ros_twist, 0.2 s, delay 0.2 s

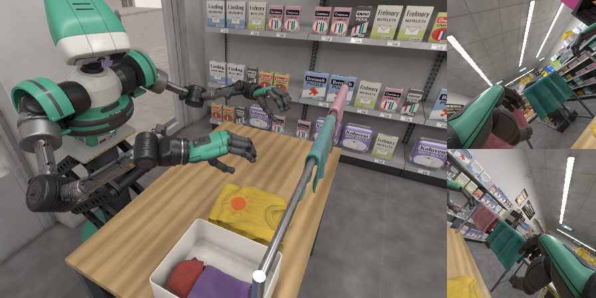R 716 -137 286, 52 43 -74, 56 48 67, 45, tips 15 17 124, 21 77 126, 4 77 125, -13 78 122, -27 79 109. L 705 212 262, 71 -41 -57, -49 28 -82, 45, tips 15 -17 124, 21 -76 126, 4 -77 125, -13 -77 122, -28 -79 109. Base. Camera 931 -619 666, -39 74 -55, 89 46 -2

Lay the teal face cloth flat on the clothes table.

right_twist: {linear: {x: 0.083, y: 0.059, z: 0.041}, angular: {x: 0.25, y: -0.42, z: -0.43}}
right_gripper: {position: 0.045}
right_thumb: {thumb_x: 0.000, thumb_y: 0.000, thumb_z: 0.000}
right_index: {index_x: 0.000, index_y: 0.000, index_z: 0.000}
right_middle: {middle_x: 0.000, middle_y: 0.000, middle_z: 0.000}
right_ring: {ring_x: 0.000, ring_y: 0.000, ring_z: 0.000}
right_little: {little_x: 0.000, little_y: 0.000, little_z: 0.000}
left_twist: {linear: {x: 0.099, y: -0.086, z: 0.065}, angular: {x: -0.10, y: -0.26, z: 0.27}}
left_gripper: {position: 0.045}
left_thumb: {thumb_x: 0.000, thumb_y: 0.000, thumb_z: 0.000}
left_index: {index_x: 0.000, index_y: 0.000, index_z: 0.000}
left_middle: {middle_x: 0.000, middle_y: 0.000, middle_z: 0.000}
left_ring: {ring_x: 0.000, ring_y: 0.000, ring_z: 0.000}
left_little: {little_x: 0.000, little_y: 0.000, little_z: 0.000}
cmd_vel: {linear: {x: 0.000, y: 0.000}, angular: {z: 0.00}}
